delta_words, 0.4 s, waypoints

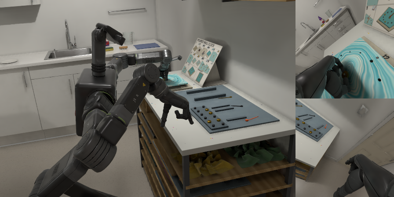R 78 460 939, 0 100 1, 100 0 9, 65, tips 15 -9 124, 15 99 126, 7 44 74, -10 40 66, -21 39 60. L 77 607 1931, 0 100 0, 30 0 -95, 9, tips 17 -29 106, 18 -63 108, 7 -44 65, -10 -41 58, -21 -40 53. Base. Camera 645, -3 36 93, 100 7 0

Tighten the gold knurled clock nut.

R left 1 tipaway 0 close 1t500500500i500504499m500500499r500500499l500500500 L right 1 down 1 away 3 cw 48 close 9t501490496i502511495m500499498r499499498l500500499 B500500500
